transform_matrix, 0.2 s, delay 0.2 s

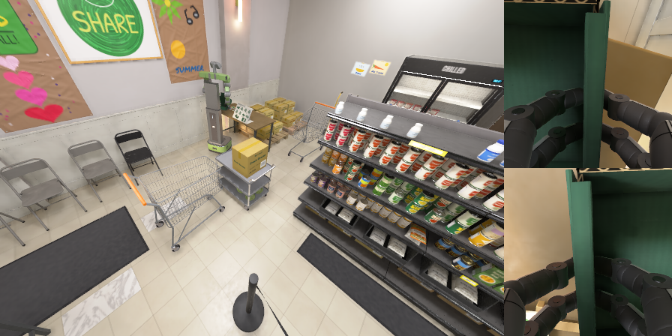R 348 -45 68, 0 0 -100, 16 99 0, 4, tips 18 -11 144, 18 9 144, -18 10 144, -18 -10 144. L 383 191 66, 0 0 -100, 15 99 0, 5, tips 18 12 145, 18 -9 144, -18 -9 143, -18 11 145. Base. Camera -2824 -1781 1438, 72 25 -64, 36 -93 5
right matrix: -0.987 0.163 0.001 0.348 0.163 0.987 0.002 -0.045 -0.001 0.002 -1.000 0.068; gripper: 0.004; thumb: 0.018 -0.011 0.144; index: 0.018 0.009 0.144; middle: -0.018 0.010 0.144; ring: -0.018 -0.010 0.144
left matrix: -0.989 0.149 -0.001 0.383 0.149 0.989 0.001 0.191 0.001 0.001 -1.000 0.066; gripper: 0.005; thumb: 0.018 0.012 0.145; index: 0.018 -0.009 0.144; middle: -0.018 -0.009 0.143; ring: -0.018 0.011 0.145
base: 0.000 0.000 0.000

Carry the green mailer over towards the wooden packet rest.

right matrix: -0.989 0.146 0.000 0.343 0.146 0.989 0.002 -0.027 0.000 0.002 -1.000 0.040; gripper: 0.000; thumb: 0.018 -0.002 0.139; index: 0.019 -0.003 0.138; middle: -0.017 -0.006 0.136; ring: -0.017 0.004 0.137
left matrix: -0.992 0.127 0.004 0.374 0.127 0.992 0.003 0.209 -0.004 0.004 -1.000 0.039; gripper: 0.000; thumb: 0.018 0.004 0.142; index: 0.018 0.001 0.140; middle: -0.018 0.008 0.133; ring: -0.018 -0.002 0.140
